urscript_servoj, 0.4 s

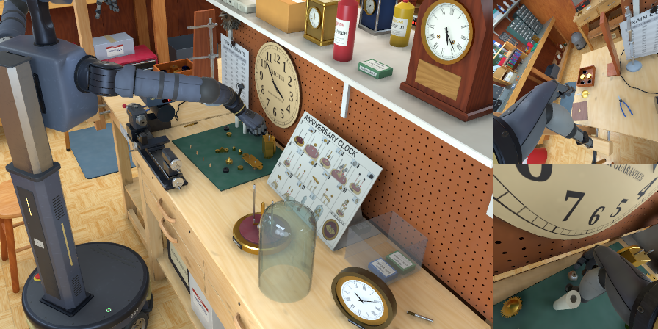R joints 73 54 -103 72 44 -64 129, 614 -500 23, 27 4 -96, 12 -99 0, 22, tips 15 21 124, 15 73 125, 7 44 74, -10 40 66, -21 39 60. L joints 109 43 -72 102 78 -98 56, 541 175 456, 0 0 -100, -100 0 0, 96, tips 15 12 123, 21 -106 124, 4 -106 125, -13 -107 122, -28 -104 102. Torso joints 719. Base. Camera -1114 -1381 1111, 74 40 -54, 48 -88 0
servoj([1.2782, 0.9389, -1.7964, 1.2609, 0.7600, -1.1246, 2.2589]) # right
rq_move(196) # right
set_thumb([0.015, 0.021, 0.124]) # right
set_index([0.015, 0.073, 0.125]) # right
set_middle([0.007, 0.044, 0.074]) # right
set_ring([-0.010, 0.040, 0.066]) # right
set_little([-0.021, 0.039, 0.060]) # right
servoj([1.8978, 0.7457, -1.2520, 1.7772, 1.3616, -1.7118, 0.9795]) # left
rq_move(0) # left
set_thumb([0.015, 0.012, 0.123]) # left
set_index([0.021, -0.106, 0.124]) # left
set_middle([0.004, -0.106, 0.125]) # left
set_ring([-0.013, -0.107, 0.122]) # left
set_little([-0.028, -0.104, 0.102]) # left
set_torso([0.719])
set_base([0.000, 0.000, 0.0000])

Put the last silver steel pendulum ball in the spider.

servoj([1.2786, 0.9394, -1.7964, 1.2619, 0.7600, -1.1253, 2.2589]) # right
rq_move(218) # right
set_thumb([0.015, 0.027, 0.125]) # right
set_index([0.015, 0.065, 0.125]) # right
set_base([0.000, 0.000, -0.0004])
